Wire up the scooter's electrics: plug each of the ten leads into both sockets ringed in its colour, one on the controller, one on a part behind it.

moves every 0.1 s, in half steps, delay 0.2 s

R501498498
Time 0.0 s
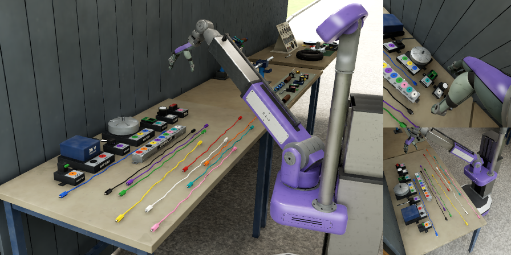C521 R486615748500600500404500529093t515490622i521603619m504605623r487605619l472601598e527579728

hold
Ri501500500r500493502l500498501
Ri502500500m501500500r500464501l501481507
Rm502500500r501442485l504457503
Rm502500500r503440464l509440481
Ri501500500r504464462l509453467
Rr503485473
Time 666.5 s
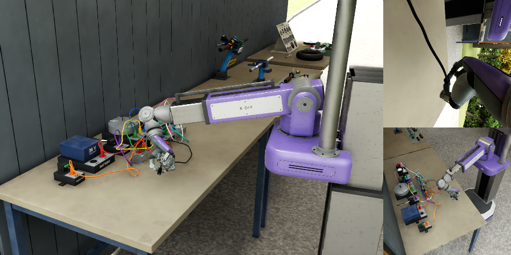C521 R468679597471575440596520479000t517536604i520559604m507533570r492529564l483531557e480629626

R428468535554466521500t503522484i504482488
R417470539556466523500
R411474543557466521500
R403478547557468521500
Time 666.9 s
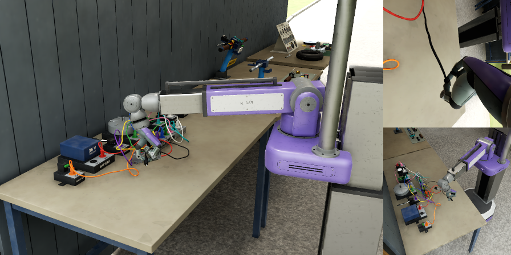C521 R454672604470589465592536514000t517536604i519559604m507533570r492529564l483531557e469615613

R393482551557466521500
R386486553556466523500
R385490558554468521500
R386494559553470520500
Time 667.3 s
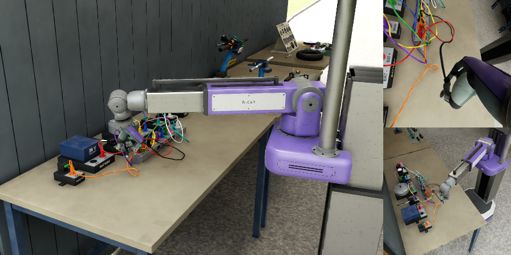C521 R433667614461592493578537550000t517536604i519559604m507533570r492529564l483531557e457611602

R396500559547472518500
R411512557538476516500
R427526555530482513500
R448544551523488510500
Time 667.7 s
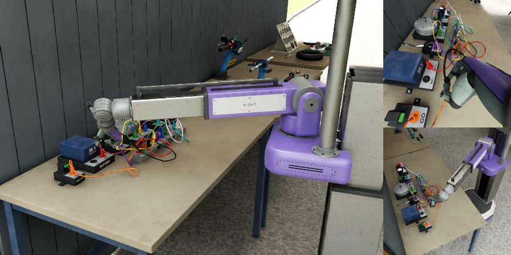C521 R408666626448584515560524576000t517536604i519559604m507533570r492529564l483531557e445617597

R467560546515492507500t502522482
R487564540
R502558534
R509542525
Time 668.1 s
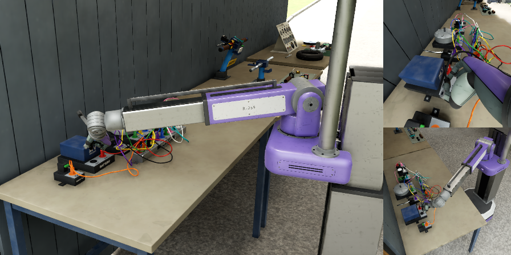C521 R395673636441577523551514585000t517536604i519559604m507533570r492529564l483531557e438629601

R508522516t503518488i504483489r499500498
R507510508t502513492i503487493m500499499l500500499
R505502504t501511493i502490494
hold
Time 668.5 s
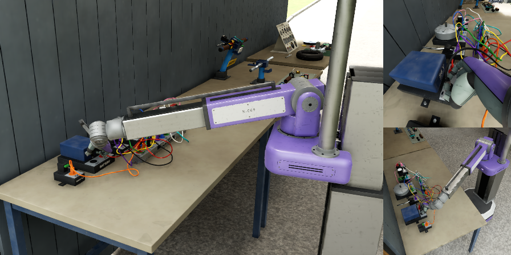C521 R395683641440577523550513586000t517536605i519559604m507533570r492529564l483531557e439638605

Rr500500499l501500501
hold
hold
hold
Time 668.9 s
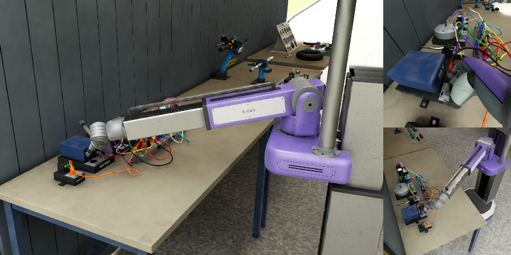C521 R396683642440577523550513586000t518536605i519559604m507532569r492529563l483531556e439638605

R504496501
Rm500501501
hold
hold
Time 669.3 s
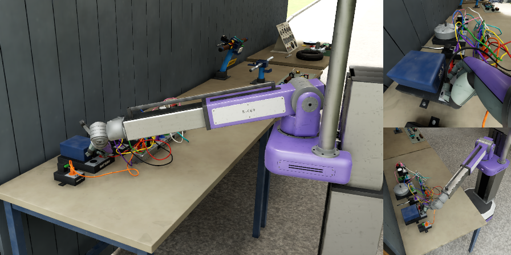C521 R396683642440577523550513586000t518536605i519559604m507532569r492529563l483531556e439638605

hold
R502500501496500499500
R503502500492500497500
R503506500491500495500
R503510500492498497500
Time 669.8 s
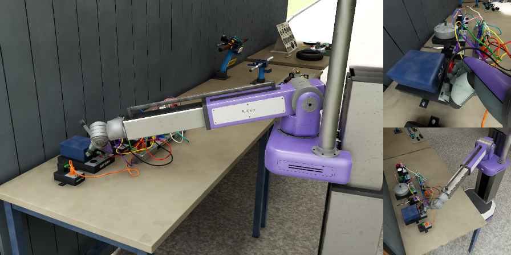C521 R396683642441578521550515585000t518536605i519559604m507533570r492529563l483531556e439638605

R502512501
R503512502497500500500
R502508501
R501504498
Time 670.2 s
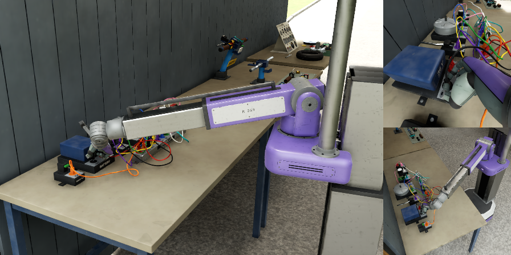C521 R396686641442580518550517585000t518536605i519559604m507533570r492529563l483531556e438638607

R503502500t501513493i502489494
R504502501t502515491i503487492
R504504505t502517490i503485491
R502504507t502519488i504484489
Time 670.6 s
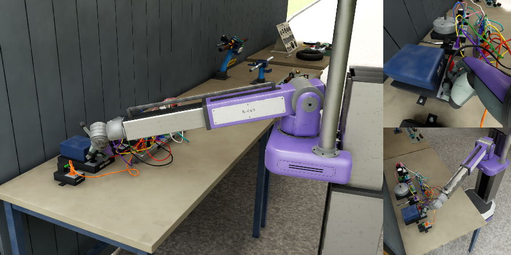C521 R396687641442580518550518585000t518536604i519559603m507533570r492529563l483531556e438639607

R499504504t502521486i504483488
R496504502t502523484i505481486
hold
R497504500
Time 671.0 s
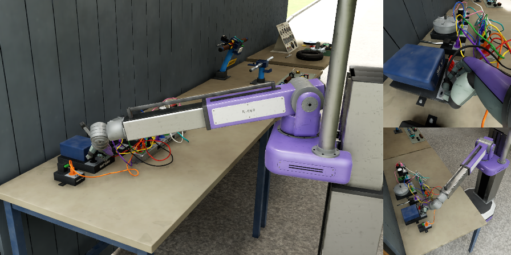C521 R396687642442580518550518585000t519536604i519558603m507533570r492529563l483531556e438639607

hold
hold
R501510498t502525481i505479483
R504514498t503528478i506477480
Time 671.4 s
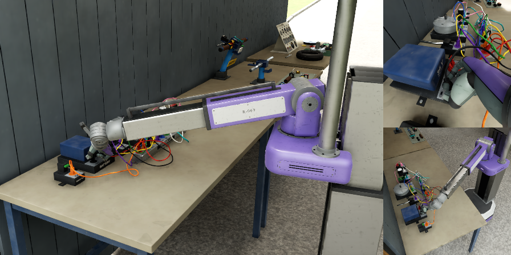C521 R396687642442580518550518585000t519536605i519558603m507533570r492529563l483531556e438639607

R501520498t503529477i506476480
R498522499
R496522499
R496524499
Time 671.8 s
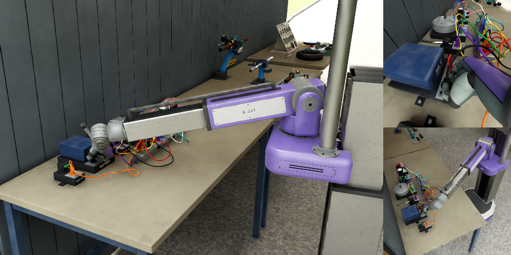C521 R397689642442579518550517585000t520536604i519558602m507533570r492529563l483531556e438641607

R496524499
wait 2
R497510500
R500502500
R502496501
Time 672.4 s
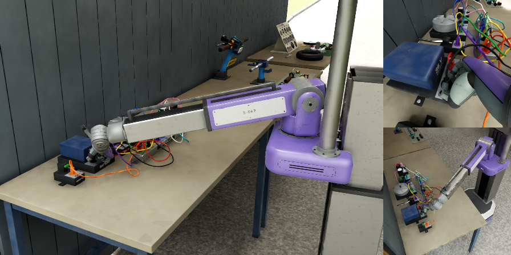C521 R397690642442580518550517585000t521536604i519557602m507533570r492529563l483531556e438642607

R502490501
R502490501500500503500
Rt501526479i505478483
Rt501524481i505479484
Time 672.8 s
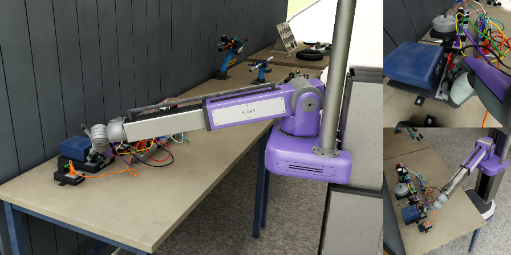C521 R397689642442580518550517585000t521536605i519558603m507533570r492529563l483531556e439641607

Rt502526478i506477481
Rt502527477i506477480l500500501
R503500500t501521485i504483487m500500503r500500503l500500502
R502506501t499505494i501497497m500501507r500501506l500500508
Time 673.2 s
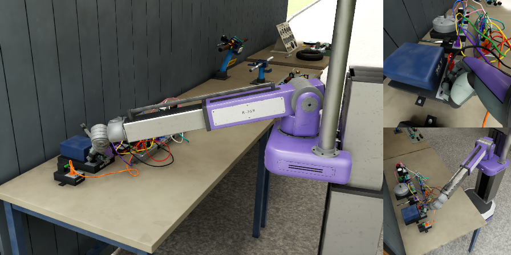C521 R396689642442579518550518585000t519537606i519558603m507533570r492529563l483531556e439641607

Rt498492499i499509501m499501512r499502512l500501509
R503504500t497489500i498511502m499503513l500502511
R507498498t497489502i498511503r499502506
R514490495t499495500i499505502m500503504r500501503l500500504
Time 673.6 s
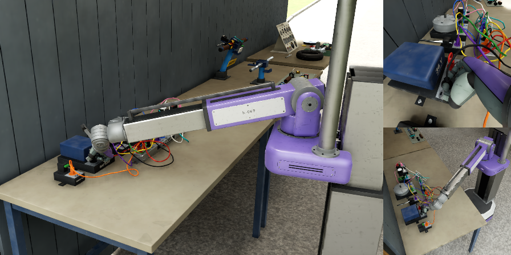C521 R396690642441579518550518585001t518532604i519563603m507533579r492530573l482531564e439641607

R523474490t501500499i500500501m500501502l500501502
R532458482i500499500l500501502
R536440472
R536428462l500500501
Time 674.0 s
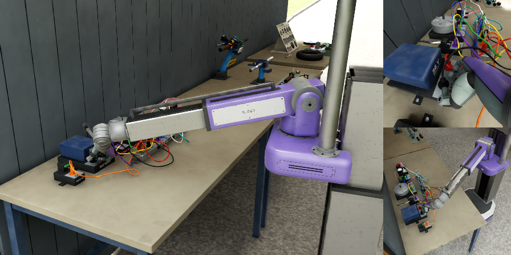C521 R399687640442579518550518585012t517526604i517570606m506536586r491531578l482532569e441640606

R531424453
R524422445
R522424436
R524426430497500500500
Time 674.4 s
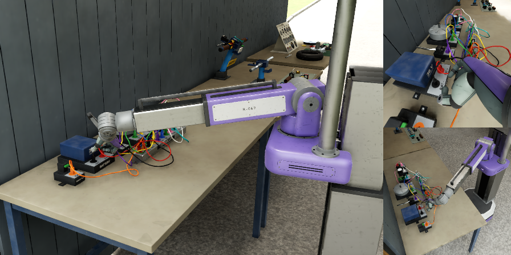C521 R406672631441579518550518585011t518526604i517569606m506536587r491531578l482532570e448628600

R522434426493500502500
R523444424488500503500
R523458424482500504500
R522468426478498506500
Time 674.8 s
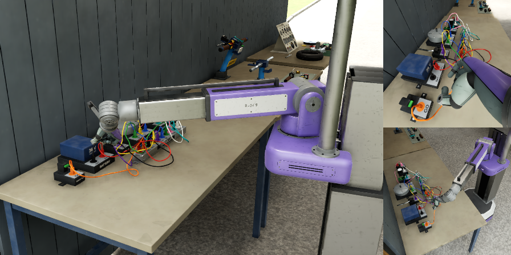C521 R411658616441579515550521584011t518526604i517569606m506536587r491531578l482532570e453614588

R522482426475498506500
R523490424474500505500
R522498426474500505500
R521502430475500506500
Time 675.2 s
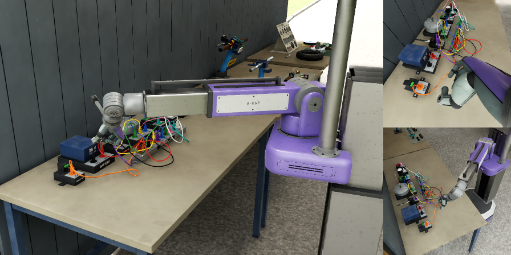C521 R415652600438578503548536580011t518526604i517569606m506536587r491531578l482532570e459606580

R519506442476500505500
R515508454479498504500
R510508470483498502500
R506506482489500501500
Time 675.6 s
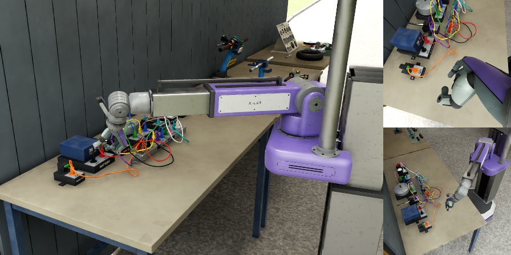C521 R419653585436576490547550572011t518526604i517569606m506536587r491531578l482532570e465603574

R505500494494500501500
R503498500
hold
hold
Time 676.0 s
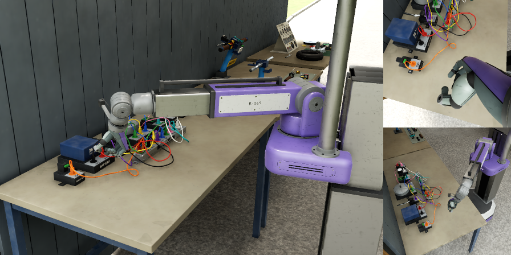C521 R421654581435574484547555569011t518526604i517569606m506536587r491531578l482532570e467603574

R502498501
Rt500498500i500502500
R502496507500498500500t499495501i499505500
R504496518500496500500t499492502i499508500
R504494534500494497500t498491503i498509501
R506490545498490496500i499506501
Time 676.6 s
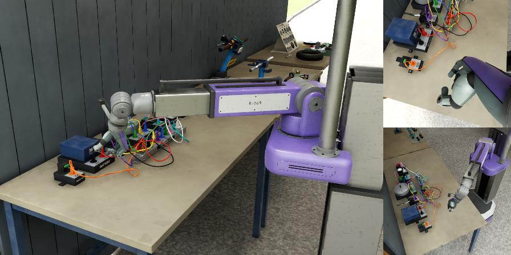C521 R420654582435574484546555569015t518524604i517572606m506536587r491531578l482532570e467603574

R508488562498486493500t499497501
R512486580498484493500
R518486595498480493500
R524484607499476492500
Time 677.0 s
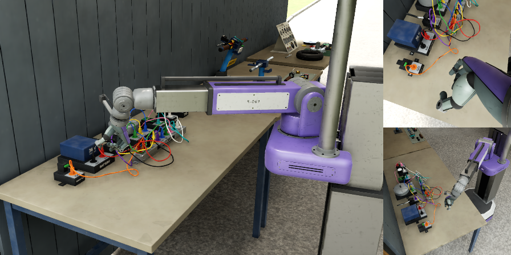C521 R421653591439576479543554572027t516516607i516580607m506536587r491531578l482532570e467601583

R533484621497470490500
R540486629496468492500
R549486636496464495500
R560486639498460496500
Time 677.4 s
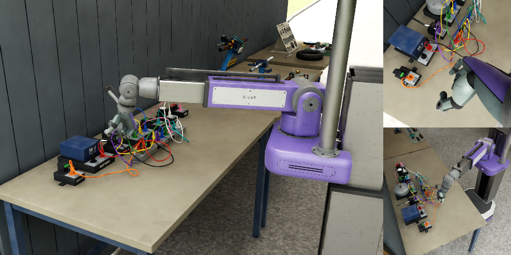C521 R426650612448579467533553578027t516516607i516580607m506536587r491531578l482532570e470598605

R568486635498460496500
R576488631500460497500
R579490624502460501500
R584494617502458504500
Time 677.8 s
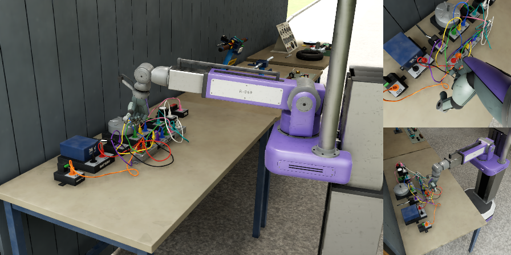C521 R437648640462580453513555583027t516516607i516580607m506536587r491531578l482532570e480595634

R589498611502458504500
R594502605504460505500
R599508601505458506500
R602514594505458506500
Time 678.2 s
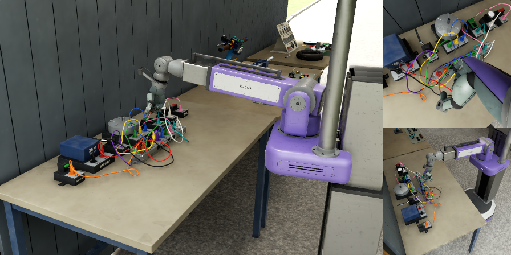C521 R454647665476579444487555583027t516516607i516580607m506536587r491531578l482532570e495595659

R606522589507458508500
R608526583507460508500
R608532576508460509500
R610536570510462510500
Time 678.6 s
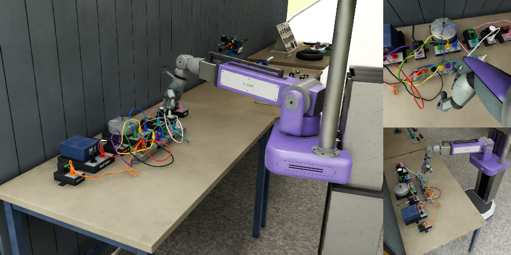C521 R475650686489580441460551576027t516516607i516580607m506536587r491531578l482532570e514598679

R615542563510462513500
R616546556510462513500
R615550548510464513500
R612552538512468514500
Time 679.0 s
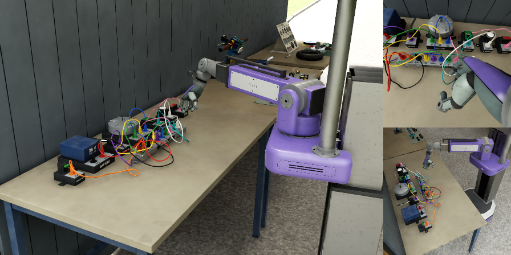C521 R498658701498583444436542564027t516516607i516580607m506536587r491531578l482532570e535606694

R602552528510472513500
R592550518509476512500
R580548508507482510500
R571546499507486508500
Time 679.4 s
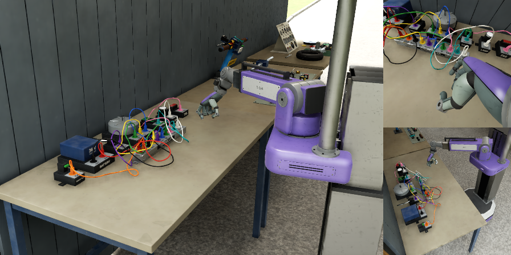C521 R521669711501587450419530550027t516516607i516580607m506536587r491531578l482532570e556616702

R557542491504488505500
R544536486502490504500
R531526486500494503500
R517514488502496501500
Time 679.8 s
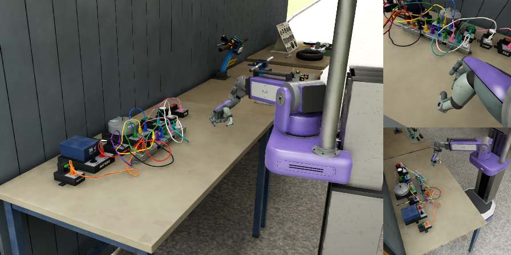C521 R536678712500588453412522541027t516516607i516580607m506536587r491531578l482532570e569625703

R508506493
hold
hold
hold
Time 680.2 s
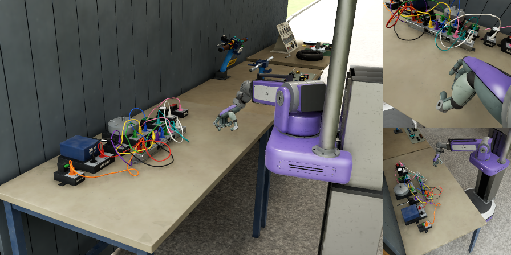C521 R541682709500589454410520539027t516516607i516580607m506536587r491531578l482532570e573628701

hold
hold
R498500499
R497500498
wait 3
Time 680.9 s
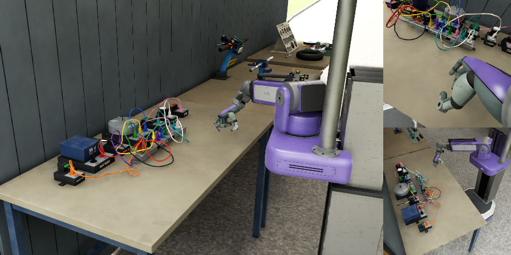C521 R540683709501589454410521538027t516516607i516580607m506536587r491531578l482532570e573628701

hold
hold
hold
hold
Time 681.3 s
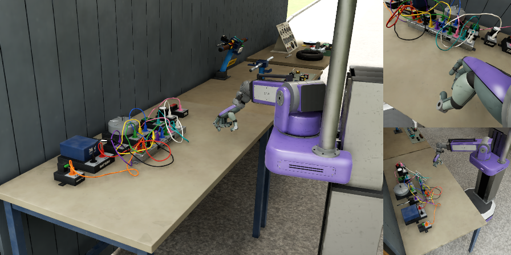C521 R540683709501589454410521538027t516516607i516580607m506536587r491531578l482532570e573628701

hold
hold
hold
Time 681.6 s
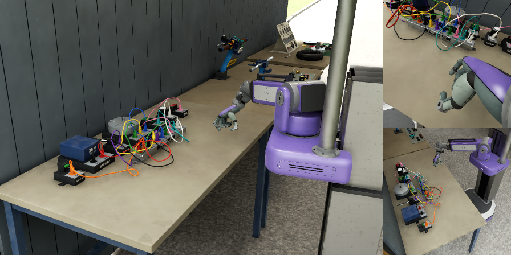C521 R540683709501589454410521538027t516516607i516580607m506536587r491531578l482532570e573628701

R500500500
done
